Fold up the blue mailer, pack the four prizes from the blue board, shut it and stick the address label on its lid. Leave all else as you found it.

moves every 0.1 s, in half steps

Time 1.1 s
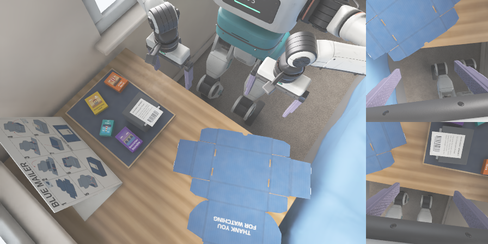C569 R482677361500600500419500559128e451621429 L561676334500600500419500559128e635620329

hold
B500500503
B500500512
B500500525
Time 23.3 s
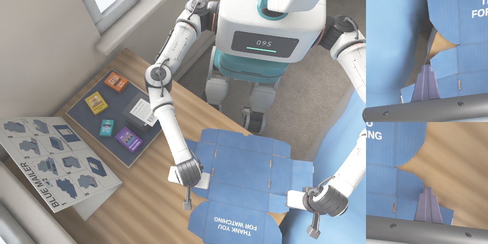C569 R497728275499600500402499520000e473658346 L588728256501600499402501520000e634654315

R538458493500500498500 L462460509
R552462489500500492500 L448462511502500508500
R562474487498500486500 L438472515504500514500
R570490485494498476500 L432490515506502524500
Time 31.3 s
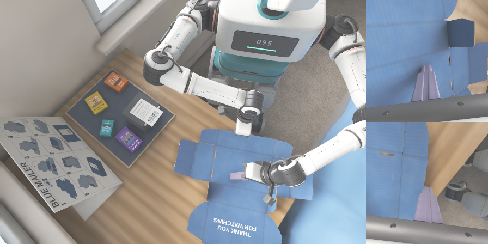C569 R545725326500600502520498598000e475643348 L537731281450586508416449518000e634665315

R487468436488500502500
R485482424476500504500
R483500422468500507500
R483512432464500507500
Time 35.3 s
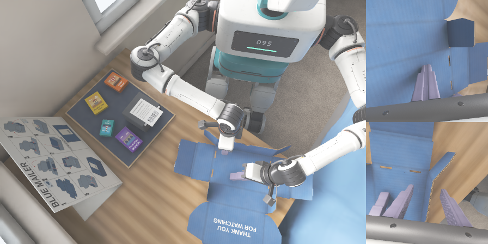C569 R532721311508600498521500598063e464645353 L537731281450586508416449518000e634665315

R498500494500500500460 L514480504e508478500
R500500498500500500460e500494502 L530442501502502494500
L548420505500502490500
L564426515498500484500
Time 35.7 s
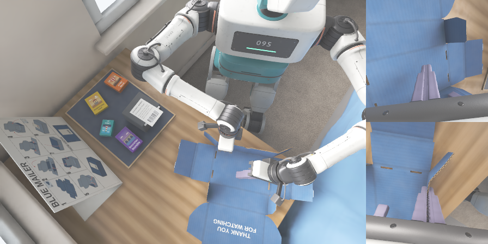C569 R532721311508600498521500598003e465644353 L543720282454588509414453518000e638657316

L578440523496500480500
L585450529496500478500
L587464540496500474500
L585476551496502474500
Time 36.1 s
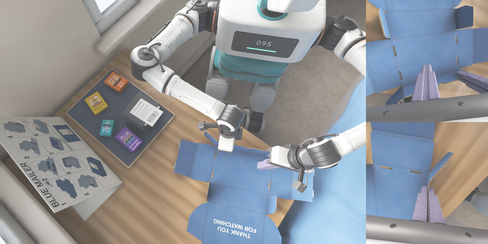C569 R532721311508600498521500598003e465645353 L559710288466594506408466519000e649647320

L581488561496502474500
L577500569496500472500
L573506575496500472500e530474521
L565514575496500474500e522478518
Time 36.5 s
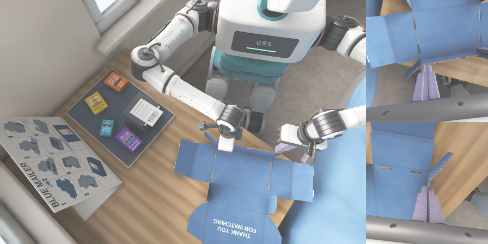C569 R532721311508600498521500598003e465645353 L578708304488599501403488520000e658641325

L539534565498500480500e504494504
L513556550500500484500e486504490
L502564528e482516486
L504558504e496520492
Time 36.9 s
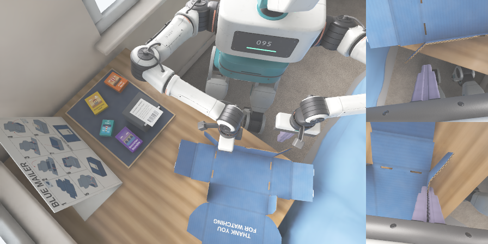C569 R532721311508600498521500598003e465644353 L583718315500600500402500520000e657641325

L522536476e514522502
L537512449500500500500e528516510
L535500437e522506510
L523500432
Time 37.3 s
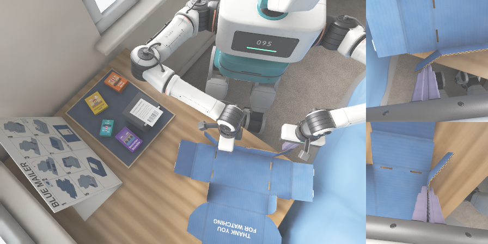C569 R532721311508600498521500598003e465644353 L589723306500600500402500520000e661644326

L501500430500500502500
L479500432500500508500
L455500443502500518500
L437500459504500526500
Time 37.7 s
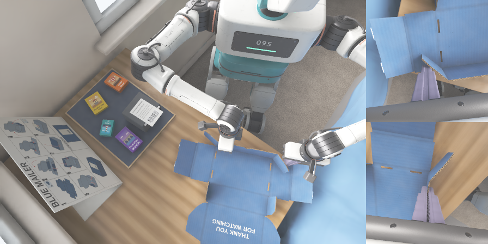C569 R532721310508600498522500598003e465644353 L586723292493600502402493520000e658647323

L430498481505500532500
L432498501505500532500
L438498525505500530500
L445500543504500526500e516514506
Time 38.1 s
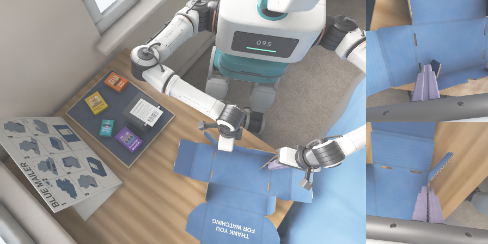C569 R532721311508600498521500598003e464644353 L571722291470595506407470520000e657653322

L463500543504500516500
L483496530502500506500
L500478502
L514456474
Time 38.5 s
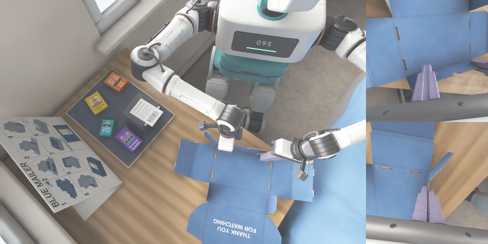C569 R532721311508600498521500598003e465644353 L566720297464593507409463519000e659653323

L521440460498500498500
L521436456496498492500
L515456448492498482500
L511480440486498474500
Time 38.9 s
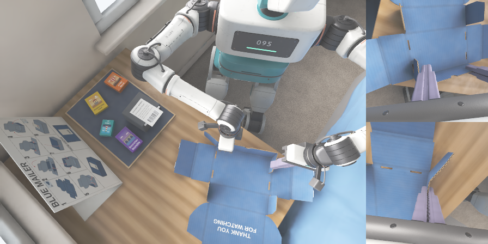C569 R532721311508600498521500598003e465644353 L570708287470595504407470520000e655647322

L507494438481498470500e438464485
L505498438481498470500e434466487
L501502428484498472500
L497506416486498478536
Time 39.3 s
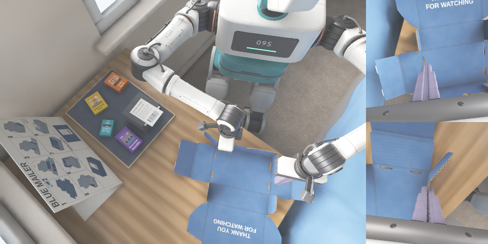C569 R532721311508600498521500598003e465644353 L572707272492599492402493521000e640641319

L488512410492500486500
L484516414
L489514448
hold
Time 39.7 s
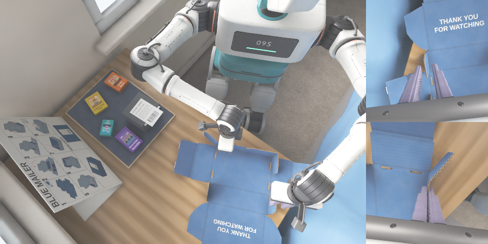C569 R532721311508600498521500598003e465644353 L570710256498599489402500521035e625645316

L500500498
hold
hold
hold
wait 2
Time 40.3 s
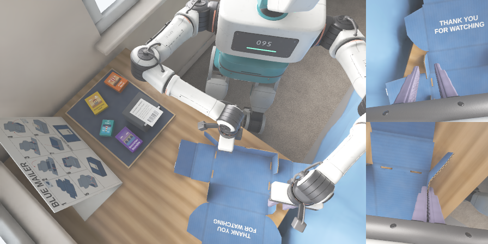C569 R532721311508600498521500598003e465645353 L570710255498599488402500521036e625644316

hold
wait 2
L498528494
L498556488
R500500500 L498568488
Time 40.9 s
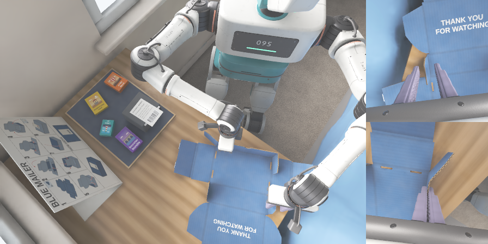C569 R532721311508600498521500598003e465645353 L569718254498599488402500521036e624648315

L500560490
L500534494
L500510498
hold
L500500500500500500464
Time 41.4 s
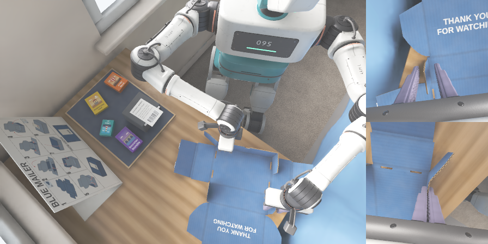C569 R532721311508600498521500598003e465644353 L569724253498599488402500521036e623652315

hold
hold
hold
hold
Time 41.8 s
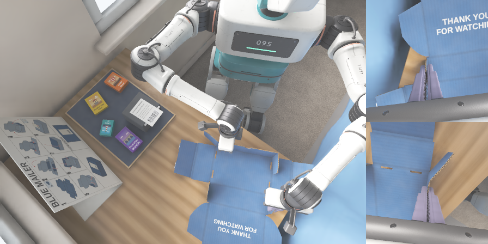C569 R532721311508600498520500598003e465644353 L569724253497599488402500521002e623652315

hold
L504500498496500500500
L504496500484500502500
L506492504472500504500
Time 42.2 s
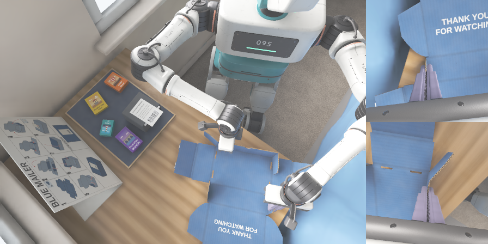C569 R532721311508600498520500598003e465644353 L569723254496598481402500520002e627651315

L506490508466500507500
L508490510466500507500e562472513
L506492510466502507500e554474515
L506492510464502507500
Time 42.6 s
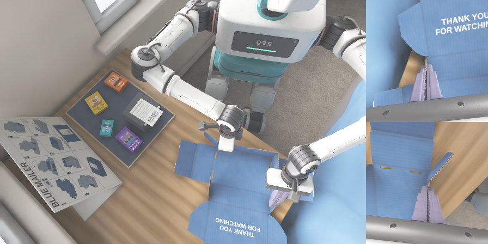C569 R532722311508600498520500598003e465645353 L570721256491591460402500520002e640645318

L506494510464500507500
L508496512464500507500
L508496512466500507500
L508498512466500507500
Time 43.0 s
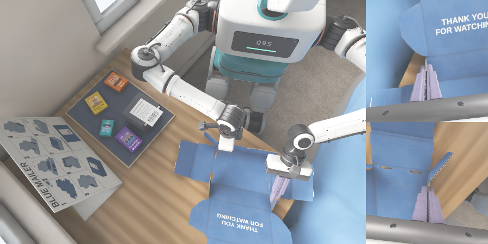C569 R532722311508600498520500598003e465645353 L570719259486574435402499521002e648644320

L506498512466500507500
R500498502500500500523 L506500512468500507500
L506500506480500502500
L504502500492500500500
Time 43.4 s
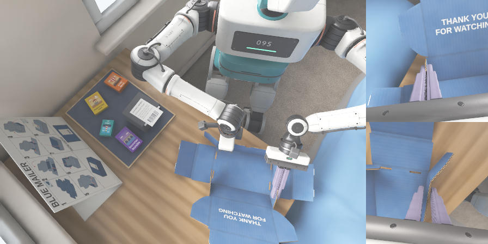C569 R532721311508600498520501598025e465644353 L571718262483561422402499521002e652648320

hold
R500496498
R500470498
R498442496500496500500
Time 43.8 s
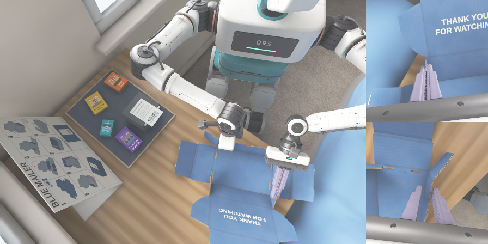C569 R532717311508600498520500598026e465643353 L571718262483561422402499521002e652648321

R494442488500484502500
R488460480498472504510
R484478476498466504500
R484488474498464506500
